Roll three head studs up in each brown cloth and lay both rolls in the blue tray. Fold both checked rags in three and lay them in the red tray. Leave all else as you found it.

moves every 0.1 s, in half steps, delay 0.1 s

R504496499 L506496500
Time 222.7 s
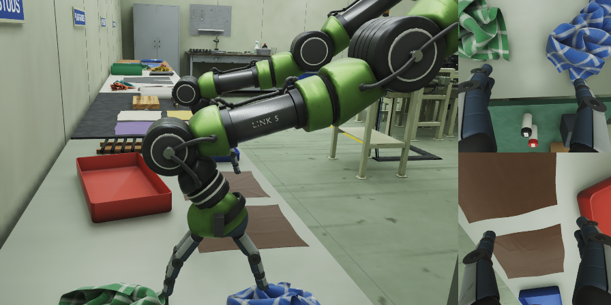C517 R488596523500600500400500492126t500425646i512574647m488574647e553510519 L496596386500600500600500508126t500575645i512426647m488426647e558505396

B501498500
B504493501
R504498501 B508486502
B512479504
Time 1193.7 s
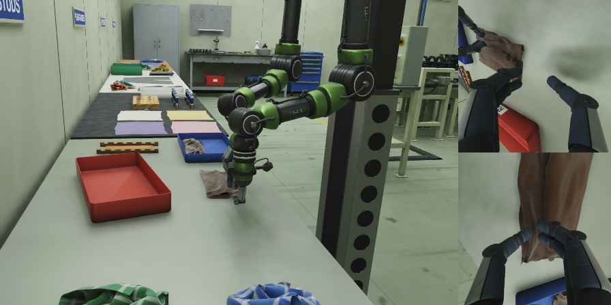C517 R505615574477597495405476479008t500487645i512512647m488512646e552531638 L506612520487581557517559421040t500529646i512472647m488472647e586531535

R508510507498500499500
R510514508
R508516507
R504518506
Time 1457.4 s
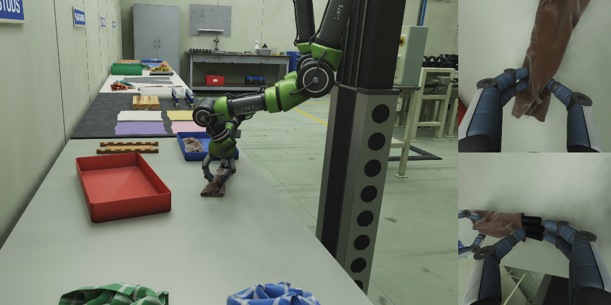C517 R497618606491587451516550585029t500476645i512523646m488523647e574529636 L491617564485597518599515501021t500520646i512482646m488482646e560529536

R494500492
R497500491
R497498489
R498498487
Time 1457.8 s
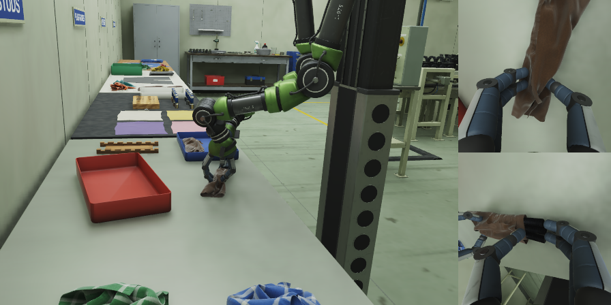C517 R496618604491587451516550585030t500476645i512523646m488524647e574529637 L491617564485597518599515501021t500520646i512482646m488482646e560529536

R496498486
R497500484m500498500
R497500482
R500500481i500498500
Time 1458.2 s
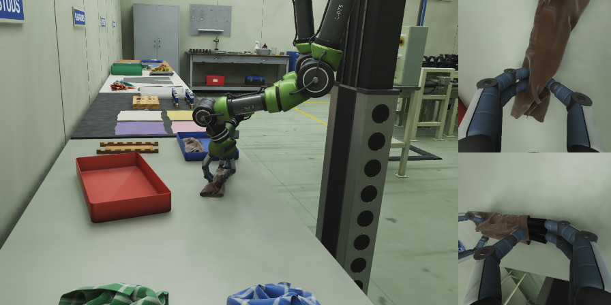C517 R495618603491587452516549586031t500476645i512524646m488524647e574529638 L491617564485597517599515501021t500520646i512482646m488482646e560529536

R500500481
R501500479m500497499
R502500480
R502500482i500498500
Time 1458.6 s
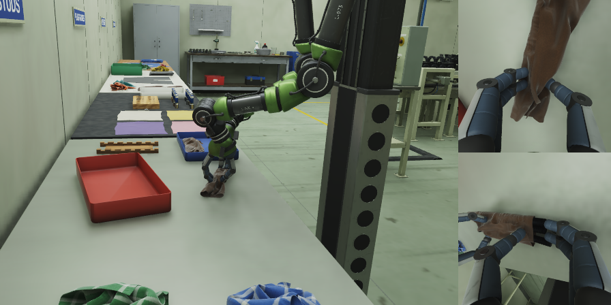C517 R495618600491587451516549585030t500476645i512524647m488523646e574529639 L491618564485597518599515501021t500520646i512482646m488482647e560529536

R502498486m500498500
R503498491
hold
hold
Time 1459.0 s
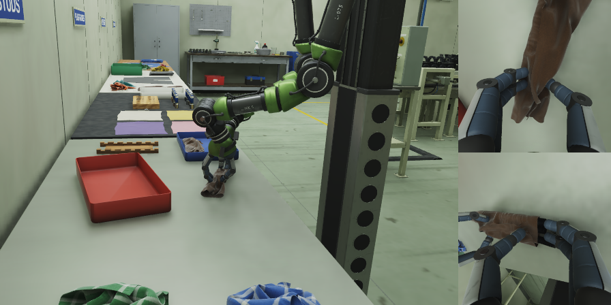C517 R495618598491587451516549585029t500476645i512524647m488523647e574529639 L491618564486597518599515501021t500520646i512482646m488482647e560529536

Ri500498500m500499500
hold
hold
R502500507
R501500517
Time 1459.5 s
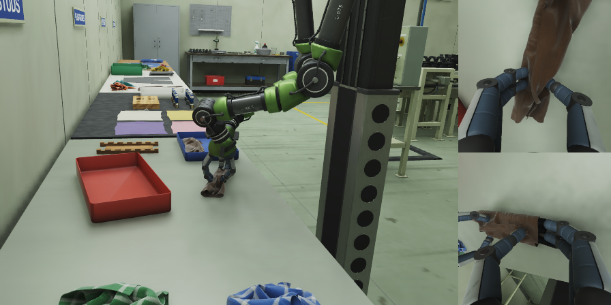C517 R495618598491587451516550585029t500476645i512523647m488523647e574529639 L491618564486597518599515501021t500520646i512482646m488482647e560529536

R503500530
R505500537i500500499m500501500
R506500538i500501500
R510500533
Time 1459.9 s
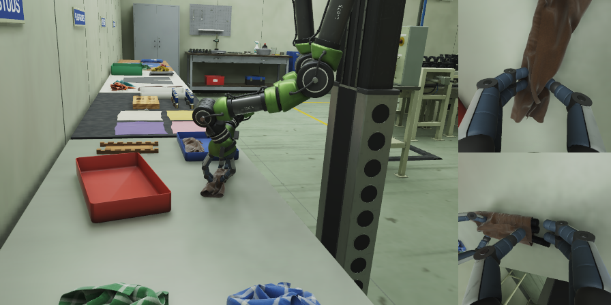C517 R495618603491587451516550585029t500476645i512522646m488523647e574529637 L491618564486597518599515501021t500520646i512482646m488482647e560529536

R515498524
R518498514
R523500506
R525500500
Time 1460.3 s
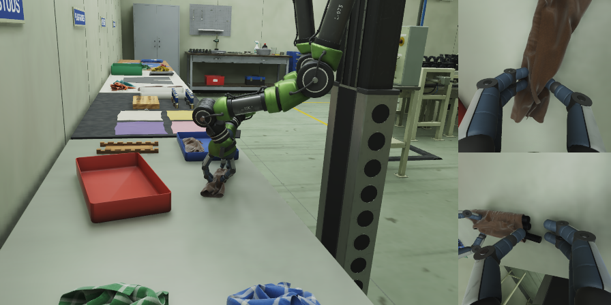C517 R497618606491587451516550585029t500476645i512523647m488523647e574529636 L491618564486597518599515501021t500520646i512482646m488482647e560529536

R520500496
R513500494
R504500489
R501500485
